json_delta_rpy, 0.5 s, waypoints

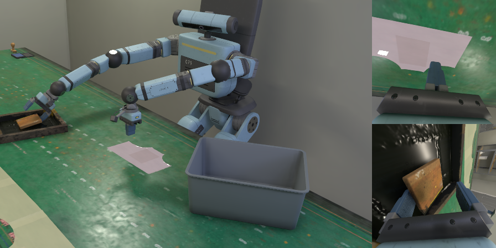R 975 -299 56, 74 -13 -66, 65 -12 75, 90. L 764 248 102, 0 0 -100, 2 -100 0, 0. Camera 1737 1650 896, -62 -67 -40, -74 67 5

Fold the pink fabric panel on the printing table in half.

{"right": {"position": {"x": -29.3, "y": 6.0, "z": 11.9}, "rotation": {"roll": 1.9, "pitch": 11.0, "yaw": 0.2}}, "left": {"position": {"x": 0.0, "y": 0.2, "z": 0.0}}}
